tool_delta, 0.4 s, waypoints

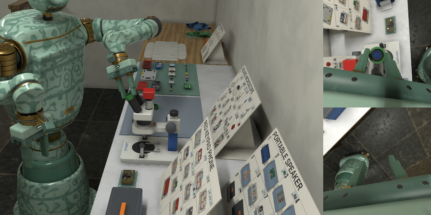R -337 588 844, 0 100 0, -45 0 -89, 53. L -107 555 1229, 29 83 -47, -83 46 31, 35. Base. Camera 826, 1 44 90, 100 -3 0

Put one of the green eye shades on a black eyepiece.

R500500500500500500501 L500500501500500500513
